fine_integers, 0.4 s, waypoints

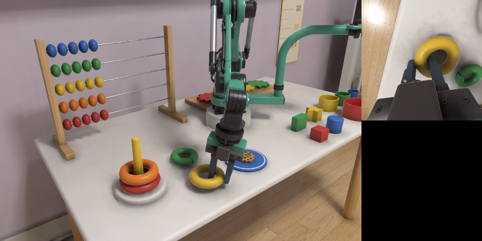R 352 -10 531, -3 -16 -99, -17 -97 16, 24. Camera 887 11 898, -90 -17 -40, -17 98 -4
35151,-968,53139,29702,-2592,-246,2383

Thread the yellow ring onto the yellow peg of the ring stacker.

35496,-2945,60139,29782,-2586,-255,1600
